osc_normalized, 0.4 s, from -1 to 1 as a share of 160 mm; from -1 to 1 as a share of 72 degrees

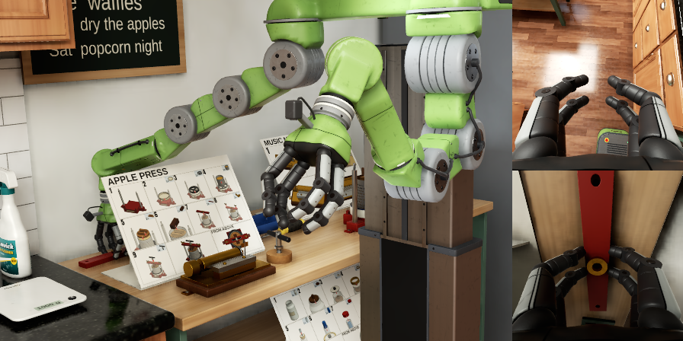R 276 -749 14, 0 2 -100, 13 -99 -2, 29, tips 18 -23 145, 18 22 145, -18 22 145, -18 -23 145. L 574 282 355, 62 7 -78, 9 -100 -2, 27, tips 18 22 146, 18 -21 146, -18 -21 146, -18 21 147. Base. Camera 1204 939 592, -65 -74 -19, -75 66 -4

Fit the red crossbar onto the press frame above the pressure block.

[0.000, -0.006, -0.001, 0.000, 0.003, 0.000, 0.77, 0.000, 0.000, 0.000, 0.000, 0.000, 0.000, 0.000, 0.000, 0.000, 0.000, 0.002, 0.008, 0.000, 0.000, 0.000, 0.000, 0.000, 0.000, 0.58, 0.000, 0.000, 0.000, 0.000, 0.000, 0.000, 0.000, 0.000, 0.000, 0.000, 0.000, 0.000, 0.000, 0.000, 0.000]
